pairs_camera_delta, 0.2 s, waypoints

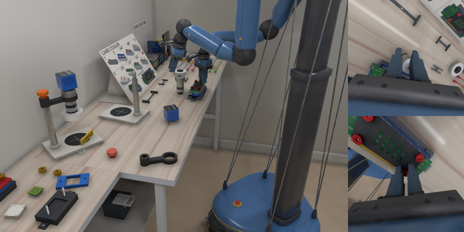R 157 -192 1664, 2 89 45, -55 -37 75, 13. L -10 -241 1550, -25 75 61, -13 -65 75, 20. Base. Camera 646, -2 -89 -45

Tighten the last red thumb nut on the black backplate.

R: position x=+0 y=+0 z=+0 rotation rx=+0.5 ry=+22.3 rz=+11.3 grip=+15 | L: position x=+0 y=+0 z=+0
